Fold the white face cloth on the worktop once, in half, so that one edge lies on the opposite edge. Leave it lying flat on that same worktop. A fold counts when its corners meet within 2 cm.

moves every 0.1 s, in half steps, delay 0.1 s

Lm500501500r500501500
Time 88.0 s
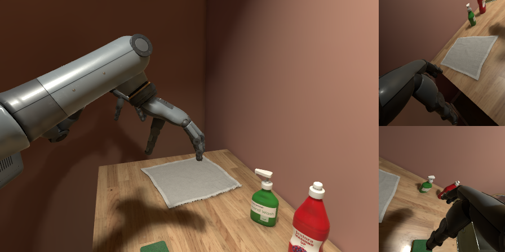C519 R489561384501600501600499498096t517487622i529606624m506607625r482607621e418536310 L434579509500600500400500503096t517513622i529394623m506393625r482393621e347595514

R499506508500498500500t500506502i499494501m500494500r501494500 L503502494500498500500t500495502i499506501m500506500r501506500
R496514522500494500500t500511502i499489501m500488500r501488500 L510506485500494498500t500489502i499511501m500512500r501511500e489488505
R494522534500490498500t500512501i499489501m500488500r501489500 L517510478500490498500i499511500m500512500r501512500e481480510
R493526542500488498500t500511500i499488500m500488500r501489500 L519514472500488498500t500489500i499512500m500512500r501512500e487480509
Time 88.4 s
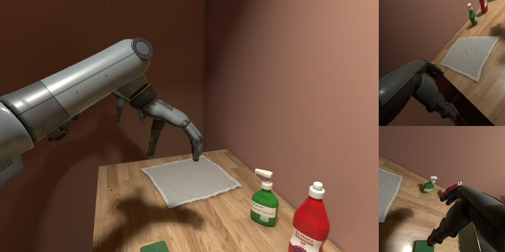C519 R488563387501600501600499501085t517496624i528597625m506598625r483598621e419536311 L435580507501600500400501500085t517505624i528403625m506402625r483402621e346594515

R492534551500486498500t500510500i499488500m500488500r501488500 L522518466500486498500t500490500i499512500m500512500r501512500e497486506
R493544560500482498500t500511500i499489500m500488500r501489500 L529522461502482498500t500490499i499512500m500512500r501512500
R492554570500478498500t500506500i500499500m500499500r501494500 L533526453502478496500t500490500i500505500m500505500r500505500
R492560574502478496500t501519498i499492499m500496499r500495500 L536528448500476496500t500496500i500503500m500504500r500504500
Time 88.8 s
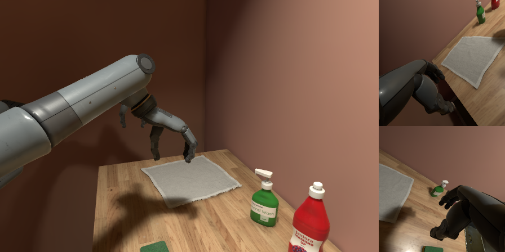C519 R487571398502600501599498513058t517509624i527583625m506583625r484584621e421539315 L440585499501600501401501488058t517492624i527418625m506417625r484417621e345590517

R490566575502476496500t500502500i500497500m500496500 L536532446500476496500t500496500
R488568573502476496500t500503500i500496500m500497500 L536536448501476494500t500492500i500506500m500503500
R491570565500478496500t499495500i500501500m500498500 L534538449501478494500t500499500i500501500m500501500e534486506
R492568555500480498500m500499500 L529538455500480496500t500493500i500504500m500503500e538492502
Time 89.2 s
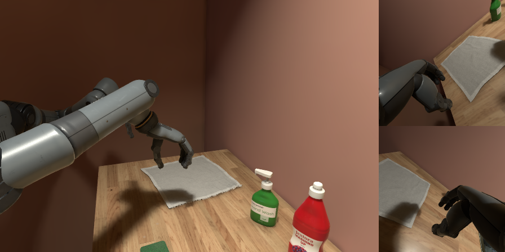C519 R485585414505600502595495530048t517516624i526579625m506581624r484580621e425546323 L448592488504600502405505470047t517485624i526422625m506420625r484419621e349586519

R493562545500482498500 L526534463500482496500t500502500i500498500m500500499
R494554534502484498500 L519530470500484498500m500499500
R495546524502486498500 L515526477500486498500
R496538518502488498500 L510524483500490498500
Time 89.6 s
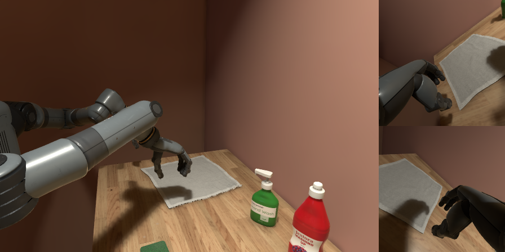C519 R484598424505600503591494542050t517513623i527580625m506580624r484580621e427552328 L453599481505600503410506458049t517485624i526421625m506420624r484419621e357583520

R497526512 L507518491500494498500
R499510506500498498500 L502508496
hold
R498498500500500500500
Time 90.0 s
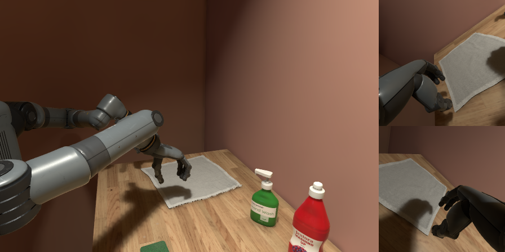C519 R483602426506600503589493546050t517513623i527580625m506580624r484580621e427555329 L454603479506600504411507454050t517486624i527420625m506420625r484419621e360583520

hold
hold
R500516500 L500514498
R498532502 L498532500
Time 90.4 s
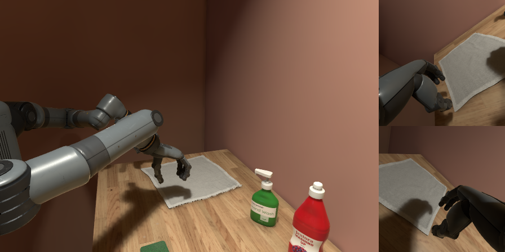C519 R483602426506600503589493546050t517513623i527580625m506580624r484580621e427555329 L454603479506600504411507454050t517486624i527420625m506420625r484419621e360583520

R498550504 L498550500
R498560504 L498562500
R498562502 L498564500
R498558500 L500558500
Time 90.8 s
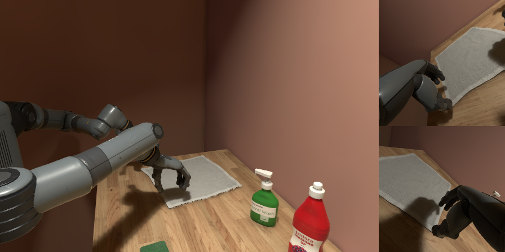C519 R483614426506600503589493546050t517513623i527580625m506580624r484580621e427559330 L454614479506600504411507454050t517486624i527420625m506420625r484419621e357585519

R498546500 L500548498
R498536500 L500536498e494504499
R500526500 L498526500
R500518500 L498518500
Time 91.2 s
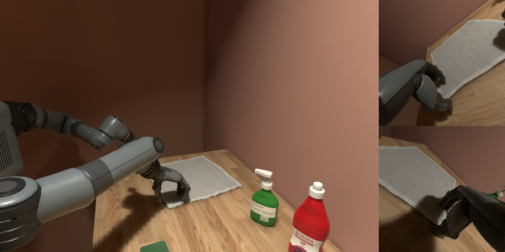C519 R483623426506600503589493546050t517513623i527580625m506580624r484580621e427564331 L454623478506600503411507454050t517486624i527420625m506420625r484419621e355588518

R500514500 L500514500
R500510500 L500510500
hold
hold
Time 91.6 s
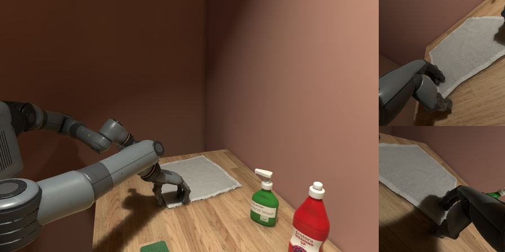C519 R483625427506600503589493546050t516513623i527580625m506580624r484580621e426565331 L454626478506600503411507454050t517486624i527420625m506420625r484419621e354588518

L502502500
Rt501500501
hold
L500504500
L500508500
hold
R500508500
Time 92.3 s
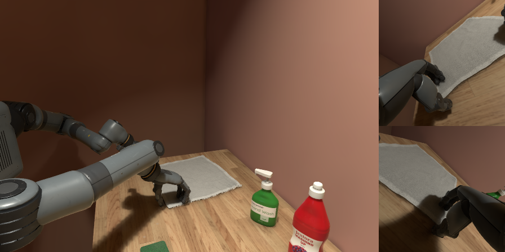C519 R483625426506600503589493546050t517514624i527580625m506580624r484580621e426565331 L454626478507600503411507454050t517486624i527420625m506420625r484419621e354588518

Lt500501500
hold
Rt501499500
L502506502
R500506500t501502500i500497500m500497500r500497500 Lt500498500i500503500m500503500r500503500
Rt500505500i500495500m500495500r500495500 Lt500495500i500505500m500505500r500505500
Rm500495500r500495500 Lm500505500r500505500
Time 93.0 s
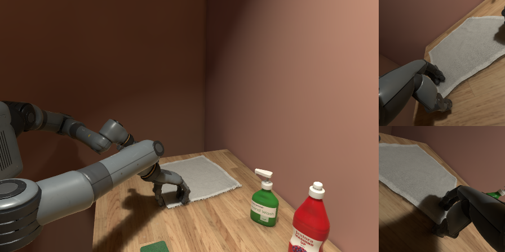C519 R482625426506600503589493546047t517515624i526578625m506578624r485579621e426565331 L454626478506600503411507454048t517486623i526422625m506421625r485421621e354589518

Rt500505500i500495500m500495500r500495500 Li500505500m500505500r500505500
Ri500495500m500495500r500495500 Lt500495500i500505500m500505500r500505500
Rt501505500i500495500m500495500r500495500 Li500505500m500505500r500505500
Rt501506500i500495500m500495500r500495500 Lt500495500i500505500m500505500r500505500
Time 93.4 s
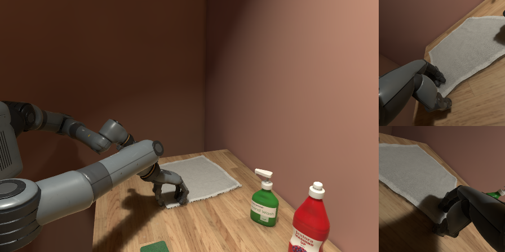C519 R482625426506600503589493546039t516516624i526572625m506572624r485572621e426565331 L453626478506600503411507454039t517484624i526428625m506428625r485428621e354589518

Ri500495500m500495500r500495500 Lt500495500i500505500m500505500r500505500
Rt500507499i500495500m500495500r500494500 Lt500494500i500505500m500505500r500505500
Rt500507499i500495500m500495500r500494500 Lt500494500i500505500m500505500r500505500
Rt500507500i500495500m500495500r500494500 Lt500493500i500505500m500505500r500505500
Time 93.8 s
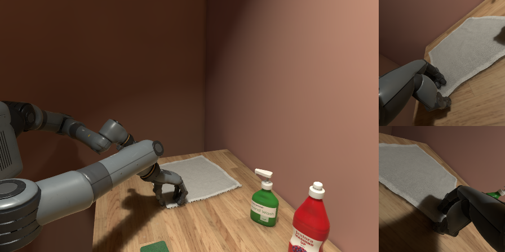C519 R482625426506600503589493546028t516521624i525566625m506566625r486565621e426565331 L454626478506600503411507454030t516481624i525434625m506434625r486434621e354589518

Ri500495500m500495500r501494500 Lt500493500i500505500m500505500r500505500
Rt501505500i500495500m500495500r501494500 Lt501492500i499505500m500506500r500505500
Rt501507500i499495500m500495500r501494500 Lt501492500i499506500m500506500r500505500
Rt500507500i499494500m500494500r501494500 Lt501492500i499506500m500506500r500505500
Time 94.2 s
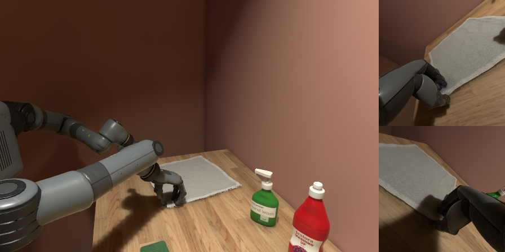C519 R482625426506600503589493546018t516526624i525561625m506560625r487557621e426565331 L454626478506600503411507454018t516475624i525440625m506441625r486440621e354589518

Rt500507500i499494500m500494500r501494500 Lt500492499i499506499m500506499r500506500
Rt500508499i499493499m500494499r501494499 Lt500492499i499506499m500506499r501506500
Rt500508499i499493499m500493499r500495499 Lt500492500i499506500m500506500r501506500
Rt500508499i499493499 Lt500492499m500505500r501506500
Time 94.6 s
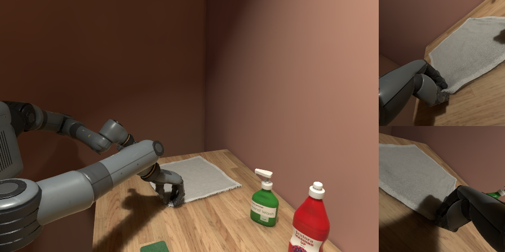C519 R483625427506600503589493546006t517533624i524554625m506555625r487550621e426565331 L454626478507600503411507454006t517469624i524446625m506447625r487447621e354589518

Ri499494499m500494500 Lt500495499m500501500
Rt500507500m500499499 Lt502479493i499513496m500507497
Rt501509498i499494498m500495498 Lt505464485i498521491m500511494
Rt503525490i499485494m500490495 Lt507455476i498526486m500514492
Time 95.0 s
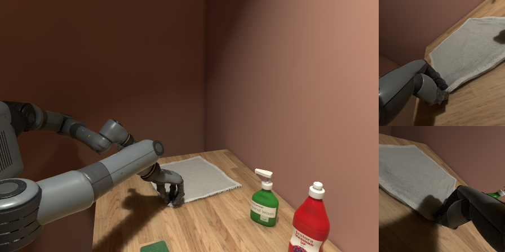C519 R483625427507600504589493546000t516536625i524550625m506553626r487548621e426565331 L454626478507600503411508454001t516466624i524449625m506449625r487452621e354589518

Rt506539479i498477488m500485492
Rt507540476i498475486m500484491 Li498526486m500514492
Rt508535479m500486492
R500506498i498477487 L500504502
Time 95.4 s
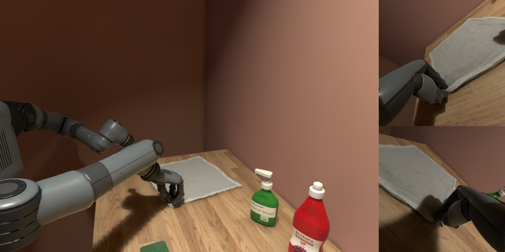C519 R483625427507600504589492546000t514545621i523547624m506551625r487548621e426565331 L454626478507600503411508454000t515464624i524449625m506449625r487452621e354589518

R500498498 L500496502
R500486498t509533480e499500494 L498486500m500515492
R498472496 L496472500500500502500
R492462495 L492460497498500504500
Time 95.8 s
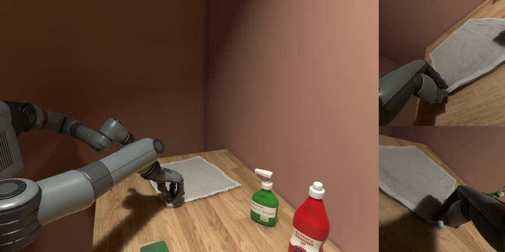C519 R483623427506600503589493546000t514546621i523547624m506551625r487548621e426565331 L454624479506600503411507454000t515464624i524449625m506449625r487452621e354588518

R485454492 L485454492497500506500
R477452487 L479452490495500509500
R472452485t505511495i499491496m500495496r500502500 L474454485494500513500
R468458482t505511496i500494497r500504500 L470456483494500515500e514508498
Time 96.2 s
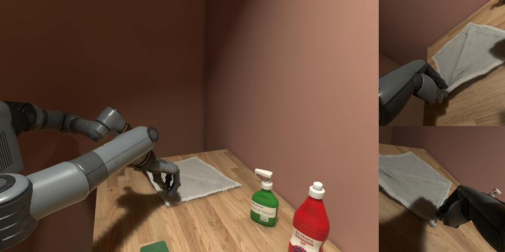C519 R479613424506600503589493546000t514546621i523547624m506551625r487548621e426561328 L450615477501600500411501454000t515464624i524449625m506449625r487452621e355586519

R470468485t506520490i499488493m500492495 L472466485494500513500e520576464
R473476487t508532481i498480488m500488493 L473478487493500511500e531632423
R477482489t506527484i499483490m500490494 L477486489493500511500e536622411
R481484490t505519490i499488494m500492496 L483490490495500511500t508457476e533568439
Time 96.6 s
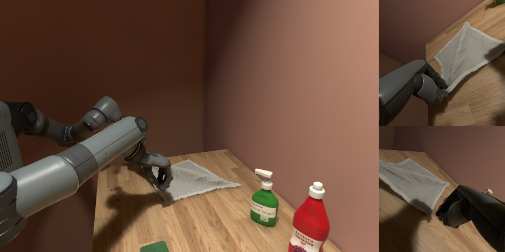C519 R473607421507600503589493546000t514547621i524549624m506552625r487552621e425557322 L444608474492600495411491454000t515464624i524449625m506449625r487452621e360601511

R485488492t504511494i499493497m500495497 L487492492497500510500e523526472
Rt502503498i500497499m500497499 L492494497e511506491
Rt501495501i500501501m500499500 Le504500498
Rt501495501i500502501m500500501
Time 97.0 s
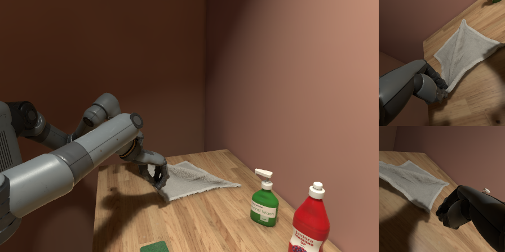C519 R470605420506600503589493546000t514545620i524551624m506553625r487552621e425555320 L442606472488599493412486455000t515464624i524449625m506449625r487452621e364610502

R498502500
hold
Rt500498500i500501500m500501499r500501501 L500500498
R502498502t500489501i501511502m500512501r499510502 L503502494502498498500
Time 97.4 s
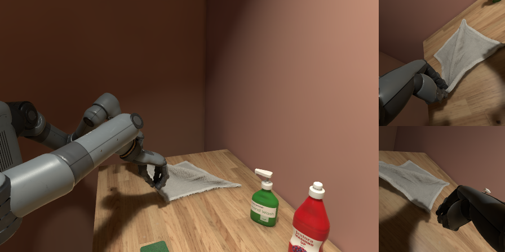C519 R470605420506600503589493546000t515541621i524552625m506553626r487552621e425555320 L442606472487599493412486455000t515464624i524449625m506449625r487452621e365610502

R506500505t500476502i502522502m500518501r498522501 L507508491502496496500
R509500507t500474501i502523501m500525500r498524500 L516514486505496494500
R513500508500498502500t501482500i502519499 L520520482505494492500
R517500508i501509498m500510498r499509499 L523526476505492491500
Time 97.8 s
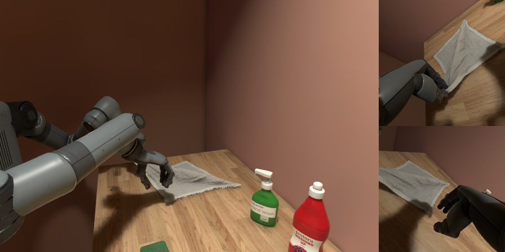C519 R472605421506600503589493546041t515517623i526575627m506575626r485575622e425556321 L445609470491599496413490452000t515464624i524449625m506449625r487452621e365609503

R519500510498498502500m500503499 L525534475505492491500
R519500512498498502500 L523538474505492491500
R519502512500498502500t501500501 L519540476505492491500
R515502510500498502500 L512536481505492491500
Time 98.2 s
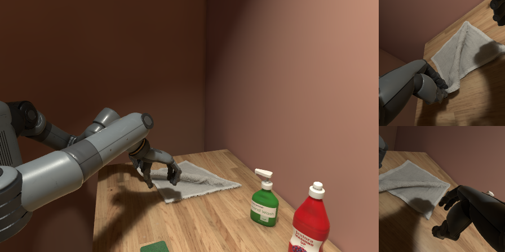C519 R476605423504600502588496547052t516512623i527581625m506581625r484580621e426556325 L450616465497600499416497446000t515464624i524449625m506449625r487452621e367610502

R513500506t501501501i500499500m500499500 L508530487505494492500
R508498505m500499499 L503524490503496494500
R506500505 L501516494500498496500
L500508498
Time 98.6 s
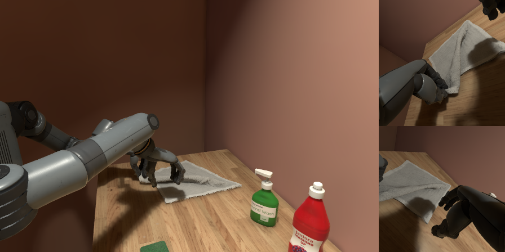C519 R478605425503600502588496548051t517513624i527580625m506580625r484581621e426556327 L452622462502600502418503443000t515464624i524449625m506449625r487452621e366611501

hold
hold
R514504516500502496500
R528510533503504492500
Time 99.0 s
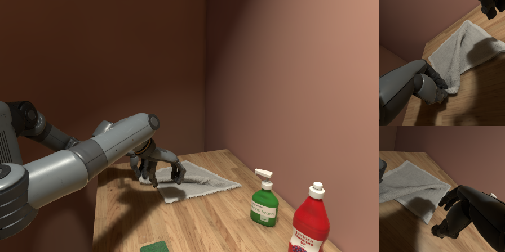C519 R479605425504600502588496548050t517513624i527580625m506580624r484581621e426556328 L452623462503600502418503443000t515464624i524449625m506449625r487452621e366611501

R539524551505506491500
R544536553507508489500
R537548544508508487500 L500500500
R527556531506508487500
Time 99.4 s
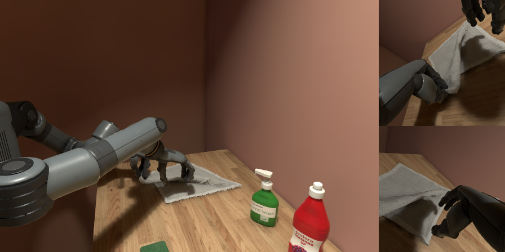C519 R488611436511599505589488543050t517513624i527580625m506580624r484581621e428559338 L452623462503600502418503443000t515464624i524449625m506449625r487452621e366611501

R514554518505506489500
R505544509505504491500
R502532502503504494500
R500524500502502496500
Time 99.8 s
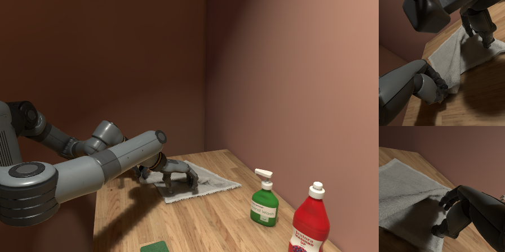C519 R491622439518598508590480539050t517513624i527580625m506580624r484581621e427564344 L452623462503600502418503443000t515464624i524449625m506449625r487452621e366611501

R501512494500502498500
R501504488 L500498502
R506504485500502500500e499510488 L502498502
R508504479 L502496500
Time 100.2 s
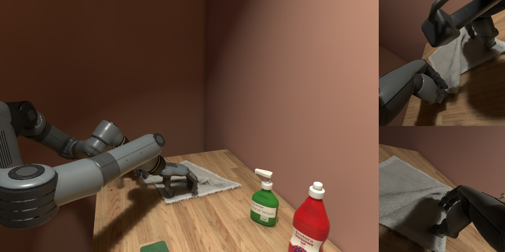C519 R491623438519598508590479538049t517514624i527580625m506580624r484581621e427565343 L452622462503600502418503443000t515464624i524449625m506449625r487452621e366611501

R509504471500504500500 L502494498
R510504465 L502494498
R515504459500504500500t499499500 L502494500
R519504454500506500500 L502492498500498500500
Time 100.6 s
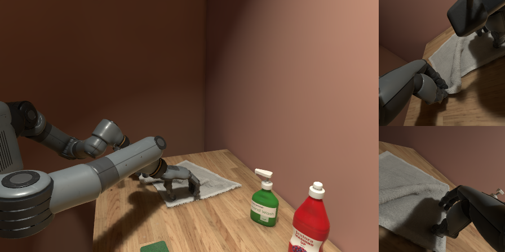C519 R493623432519598508591479536049t517514624i527580625m506580624r484581621e427565339 L452621462503600502418503443000t515464624i524449625m506449625r487452621e367611501

R522506448498506500500 L500490486500496500500
R527506443498506500500t499498500 L499490472500492500500
R533504441500508500500 L499490456500488500500e545506477
R537504442500508500500t498498500 L501488438500488500500e575452516
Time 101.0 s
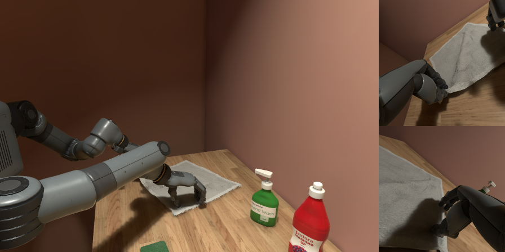C519 R498623422520598507593479531049t517514624i527580625m506580624r484581621e427565332 L452619458503600502421503439000t515464624i524449625m506449625r487452621e370612499

R538506444500506500500t498498500 L504488430500486498500e606370560
R540506448500506500500 L503492434500482500500e616334557
R537506454498506500500 L502496442500480502500e607354516
R537506458498506500500 L504498444498482502500e590388486
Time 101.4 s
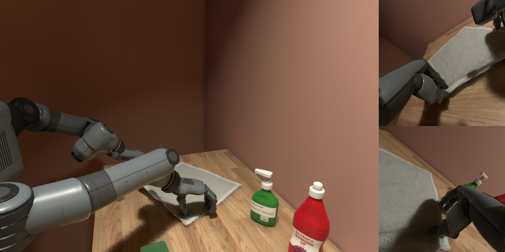C519 R504623412520598506594479527050t517513624i527580625m506580624r484581621e426565327 L452618446503600503427504432000t515464624i524449625m506449625r487452621e390591506

R534506464500506500500 L508500449498486500500e574416470
R530506469500506498500 L507500455498488500500e558440466
R525506477 L506498462498490502500e544456471
R520506482 L505500470500492502500e536468470
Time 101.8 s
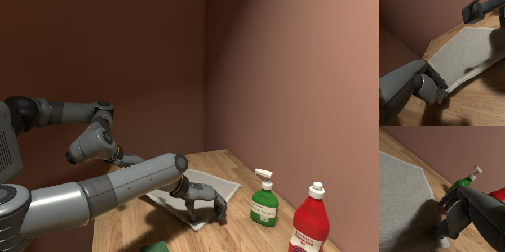C519 R511623405520598505595479523052t517512624i527580625m506580624r484581621e426565327 L453618434503600503436504423000t514464624i524449625m506449625r487452621e407572501

R518506486498502500500t499501500 L505500476500494502500e525478479
R513506487t499502500 L506500483500496500500e518484482
R509506491 L503500490
Rt498503500
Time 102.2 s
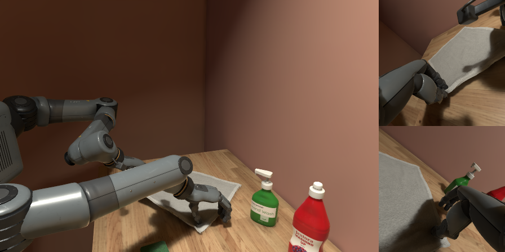C519 R514623403519598505595480522052t517511624i527580625m506580624r484581621e426565327 L454618430503600503440504420000t514464624i524449625m506449625r487452621e413567495

Rt498503500
Rt498504500
Lt508458477m500515492
Lt506470486i499516492m500507495r499494500
Rt499504500 Lt503494497i500495499m500491499r499487500
Lt502513500i502482501m500486499r498476502
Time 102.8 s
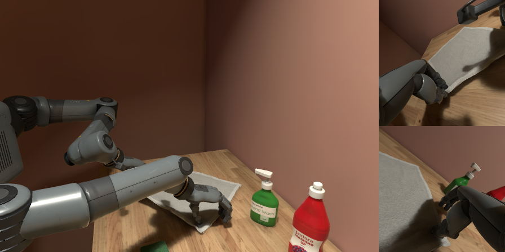C519 R514623402520598505595480522051t517513624i527580625m506580624r484581621e426565327 L454618430503600503440504420000t514463623i524448625m506448625r487449621e413567495

Lt502517500i502480499m500482499r498483500
Lt502518500i502483498m500486500r499490499
Lt501507500i501493499m500493500
Lt500501500i500499500
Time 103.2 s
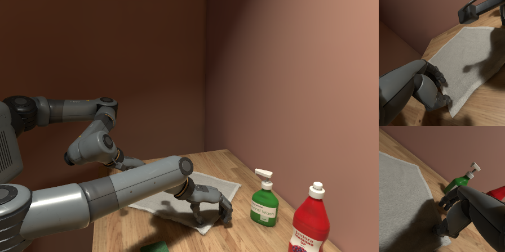C519 R515623402520598505595480522048t516516624i527580625m506580624r484581621e426565327 L454618430502600503439504420035t517479623i526427624m506428624r485429621e413567495

L502500498t499501501i500499501m500497501r500496500
Rt500499500 L500498496t499507500i501494500m500492500r499491500
R502504498 L497494494t500507500m500493500e504490496
R502494498 L497484492i500496500e506478497
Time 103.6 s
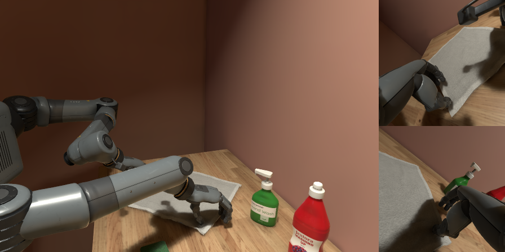C519 R515623402520598505595480522048t516515624i527580625m506580624r484581621e426565327 L453617429502600503440504420044t517483624i526423624m506422625r485423621e413567495

R500482498t500499500 L497478494e506470497
R492468497500506500500t500499500 L496476504500508500500e495458511
R482462496502510500500 L494474515500518500500e483446528
R472462497500512500500t501499500 L495474526500524500500e468454535
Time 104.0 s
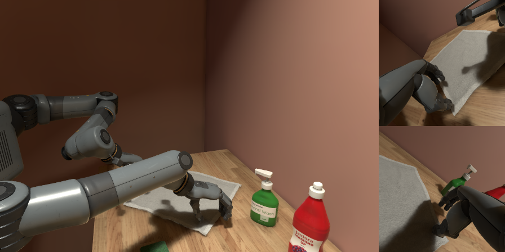C519 R514619402520598504596480519049t516515624i527580625m506580624r484581621e426563326 L453613429503600503436504423050t517486623i527420625m506420624r484420621e414560495

R468466498500514502500 L497478530500526500500
R466466500500514504500 L502480532500526500500
R462472502500514504500 L504484533500526500500e451496543
R462478502500512502500 L505488531500526500500e451550541
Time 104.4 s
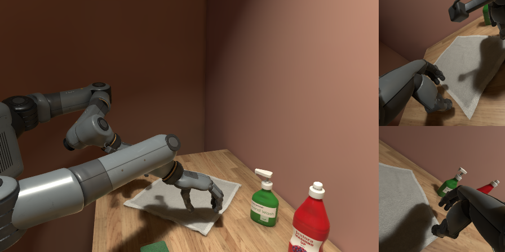C519 R507612401519598503598481510050t517514624i527580625m506580624r484581621e425559323 L453608435503600502423504436050t517486623i527420625m506420624r484420621e406553504

R466482502500512502500 L505490529500522500500e450590537
R465486504500510504500 L504494533500518500500e449602526
R459482507500512504500 L510492539500522498500e439592523
R447480510500516504500 L513492548500530498500e427572524
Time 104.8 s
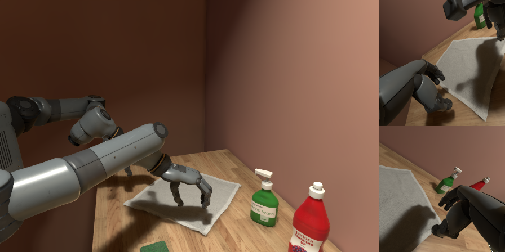C519 R499608402517599501598483501050t517514624i527580625m506580624r484581621e425555321 L454606442504600501413504451050t517486623i527420625m506420624r484420621e395567511

R438480513500518504500 L514490552502534498500e424526532
R436482515500520504500 L516492554502536498500
R436486519500520504500 L521492551502536498500
R435490521500520504500 L525494549500538498500
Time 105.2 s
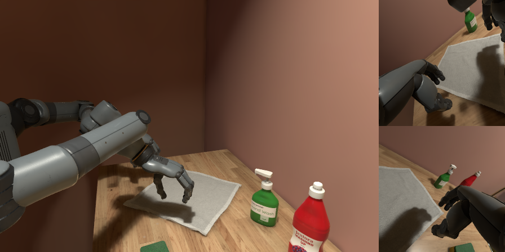C519 R486604405515599499598485487050t517514624i527580625m506580624r484581621e425552323 L458604452505600501403505474050t517486623i527420625m506420624r484420621e379573518

R435492523502520504500 L527496547500538500500
R437492525502520504500 L527496545500536500500
R441496528500518504500 L530496542500536498500
R445498528500518504500e506504539 L532498540500536498500
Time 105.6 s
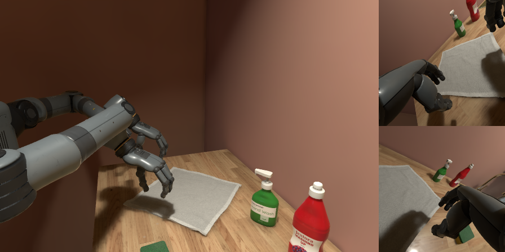C519 R472602410512599499595488473050t517514624i527580625m506580624r484581621e426550328 L463603462505600499400505502050t517486623i527420625m506420624r484420621e368564522

R446498530500518504500e505508543 L532500538500534498500
R450500531500516504500e503492545 L532502534500530500500
R454502531500514504500e501476548 L531502530500528500500
R458502532500514504500e498474550 L529502527500528498500
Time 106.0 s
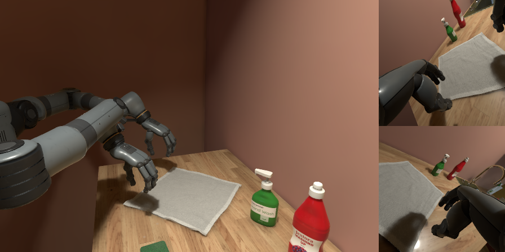C519 R461602416510599497592490461050t517514624i527580625m506580624r484581621e428550337 L470603470505600498404506526050t517486623i527420625m506420624r484420621e365561523

R462500532500514504500e496476550 L530502523500528498500
R466502530500514502500e495478548 L530502521500526500500
R469502529500512502500e493476547 L530502517502524500500
R473502529502512502500e491478543 L526504515502522500500
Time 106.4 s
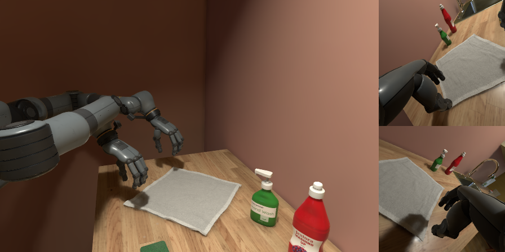C519 R453603423507600496587492452050t517514624i527580625m506580624r484581621e427545348 L477604475506600496411507544050t517486623i527420625m506420624r484420621e369563522

R482502520e493484529 L517502508500514498500
R493500507500502502500 L506500503
hold
hold
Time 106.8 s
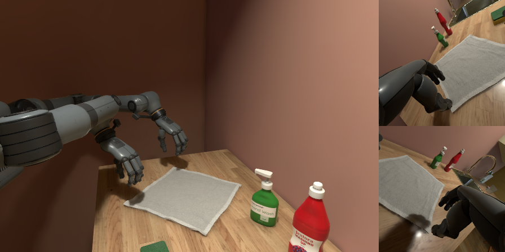C519 R449603426506600496585493448050t517514624i527580625m506580624r484581621e425542354 L480604477506600496415507552050t517486623i527420625m506420624r484420621e373566521

R500500498
hold
R502508500 L500506502
R504520502e497492508 L502520504
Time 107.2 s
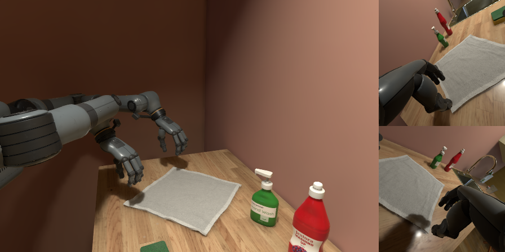C519 R450603426506600496585493448050t517514624i527580625m506580624r484581621e425541354 L480604477506600496415507552050t517486623i527420625m506420624r484420621e373566521

R506536503500498500500e497492512 L503538506
R508552503 L503554508500498500500
R506562503500496500500 L503560508500496500500
R504560502 L502560504
